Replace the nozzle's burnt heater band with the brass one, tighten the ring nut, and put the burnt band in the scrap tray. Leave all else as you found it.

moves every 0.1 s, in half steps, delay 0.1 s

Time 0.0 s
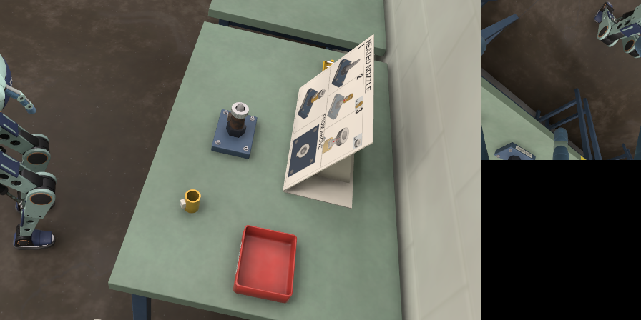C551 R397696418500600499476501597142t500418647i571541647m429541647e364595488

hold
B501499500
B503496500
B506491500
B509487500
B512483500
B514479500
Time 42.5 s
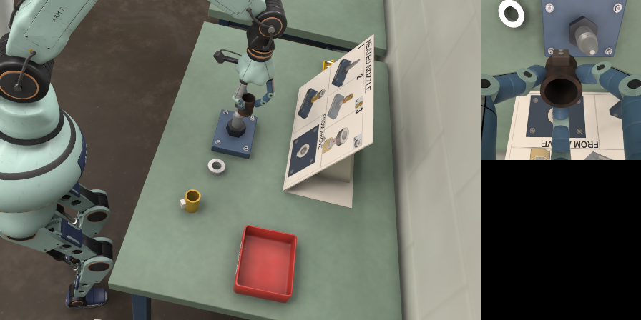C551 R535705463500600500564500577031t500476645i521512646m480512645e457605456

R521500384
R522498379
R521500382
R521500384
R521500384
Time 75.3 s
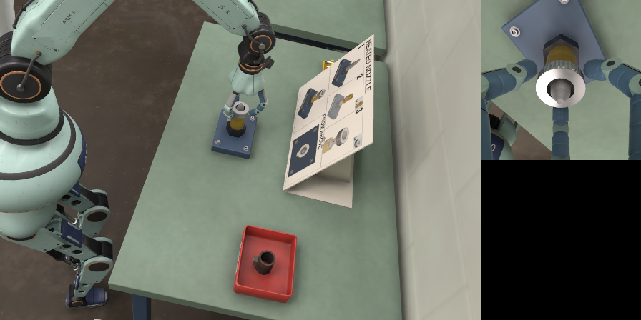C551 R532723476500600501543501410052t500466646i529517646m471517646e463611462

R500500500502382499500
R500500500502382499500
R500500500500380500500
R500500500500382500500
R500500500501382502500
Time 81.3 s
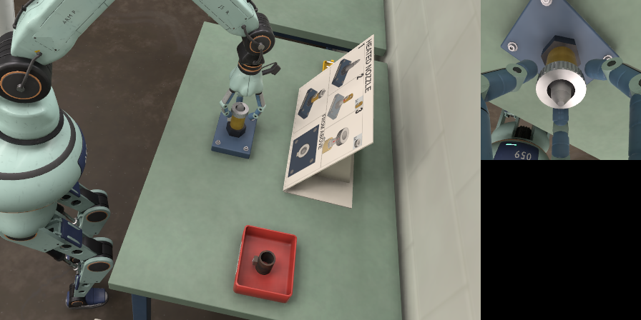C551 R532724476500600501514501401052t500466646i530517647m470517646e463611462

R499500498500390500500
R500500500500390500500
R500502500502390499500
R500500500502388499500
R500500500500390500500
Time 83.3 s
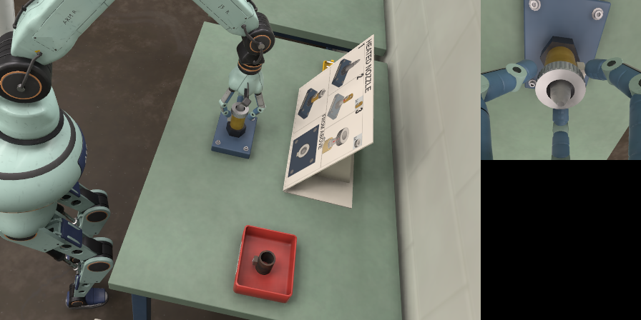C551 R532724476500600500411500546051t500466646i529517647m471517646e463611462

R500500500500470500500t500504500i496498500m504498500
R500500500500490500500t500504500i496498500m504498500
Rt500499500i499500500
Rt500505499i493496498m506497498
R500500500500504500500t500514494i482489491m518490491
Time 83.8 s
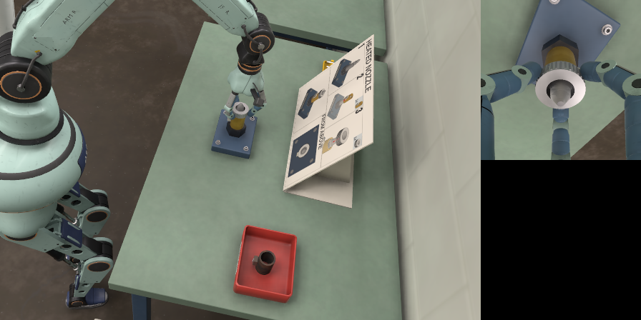C551 R532724476500600500402500521043t500470647i525515647m475514647e463611462

R500500500500520500500t500524489i471483483m528484484
R500500500500542500500t500525489i470482482m529483483
R500500500500570500500t500524489
R499498498500592500500
R499498498498606501500
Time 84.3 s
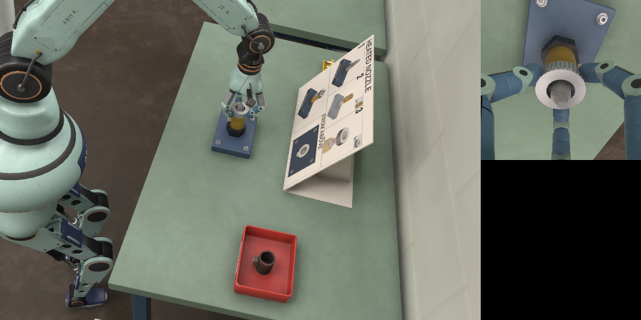C551 R532724476500600500413500550039t500472646i524514646m477514646e463611462

R500498500498614501500
R500498500498616501500
R499498498500618500500
R499500498500618500500
R499500498498622501500
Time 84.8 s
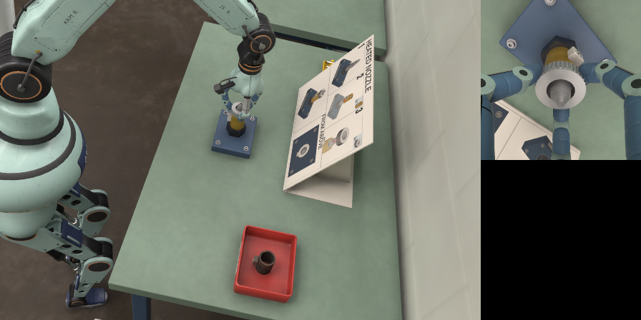C551 R532724476500600500500500600039t500472646i524514646m477514646e464611462

R499498498498618501500
R500498500498618501500
R500500500498620501500
R498498499500620500500
R498498499500618500500
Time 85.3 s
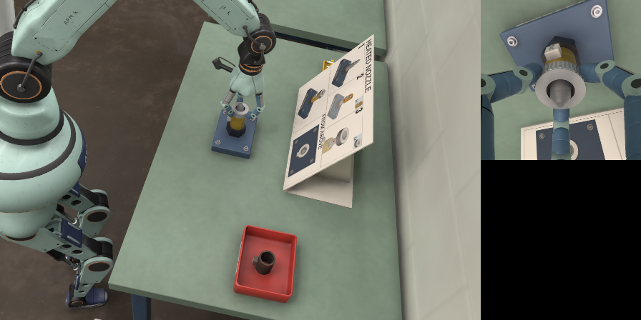C551 R532724476499600500590501543039t500472646i524514646m477514646e464611462

R500500500498620501500
R500498500498620501500
R498498501500620500500
R500500500500618500500
R500498500498620501500
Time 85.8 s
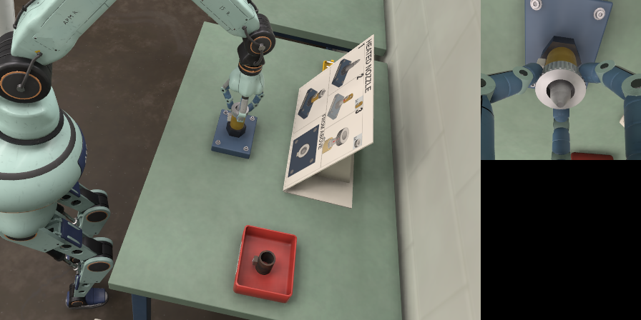C551 R532724476500600501579501438039t500472646i524514646m477514646e464611462

R500498500498610501500
R500500500500600500500
R500498500500586500500i471482483m527482484
R500498500500576500500
R502498499500564500500m524481484
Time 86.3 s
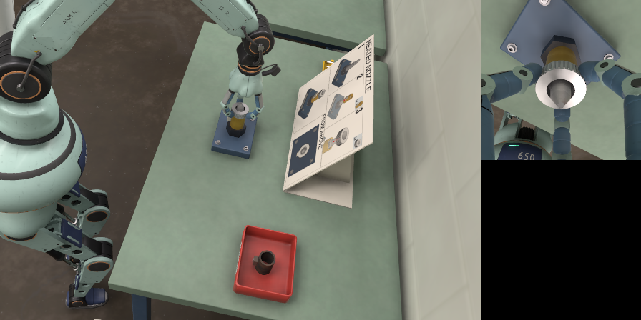C551 R532724476500600501493501400039t500472646i525513646m479515646e463611462

R502498499500556500500i468485482m523479484
R504498499500548500500i467487482m521478485
R506498498500540500500i465489482m519477485
R502500499500532500500i465491482m519474484
R500498500500524500500i467494483m519471483
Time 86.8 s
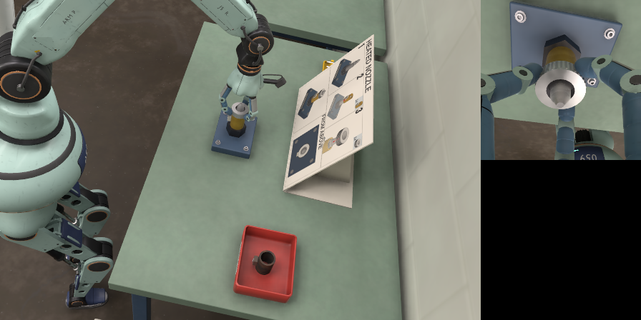C551 R532724476501600501447501415038t500472646i526507645m481519645e463611462

Ri466496483m518469483
Ri465498483m517468483
Ri465499484m517467483
Ri465500484m517466482
Rt501518492i472497488m515473487
R499498502500502500500t500506498i491499497m506493497
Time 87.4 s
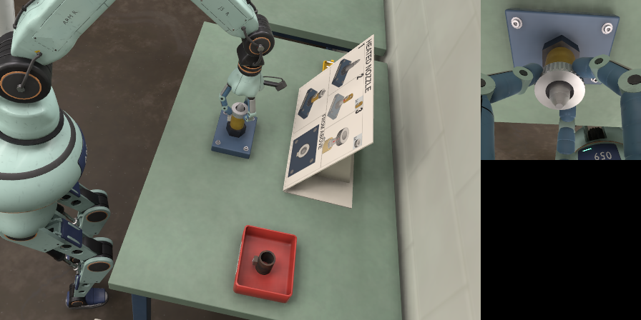C551 R532724476500600501440501420038t500472646i526506645m482520645e463611462

R499498502500498500500t500499500i501500500m499501500
R500496500500496500500t500497500i502502500m497501500
R500492500t500495500i503503500m495501500
R500478500500498500500t500482500i514513500m482506500
R498458501t500472500i524521500m469510500
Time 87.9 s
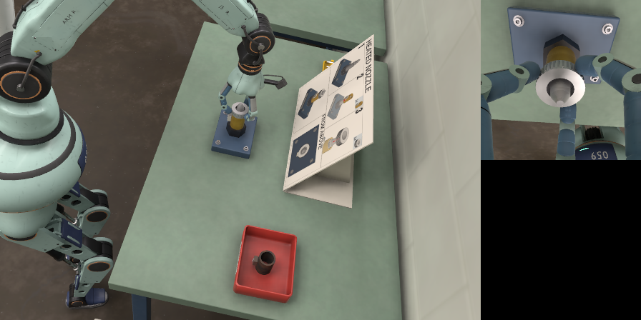C551 R532723476500600501443501418047t500468646i529508646m478522646e463611462

R496434499t500477501i520518501m474508501
R487418497i512512500m484504500
R456424490m495500500
R420438483
R394462478i500501500
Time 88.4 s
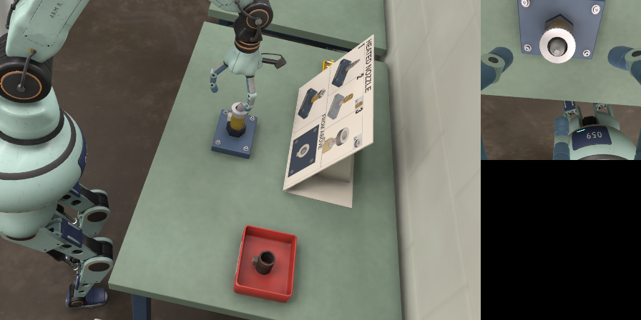C551 R525705475501600501443501418100t500442647i550528647m450530646e452603460

R383480475
R380488473
R392490476
R418494482
R447496488
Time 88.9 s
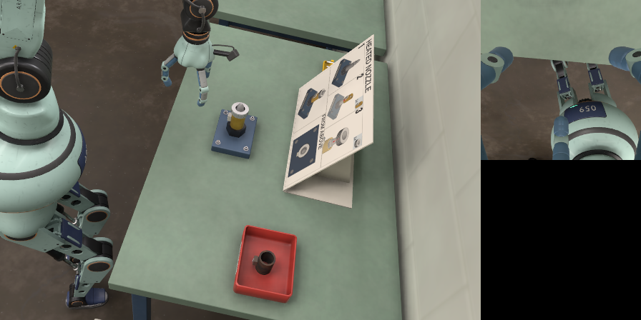C551 R495700468501600501443502418100t500442647i550529647m450529647e425592454

R476498494
hold
hold
hold
hold
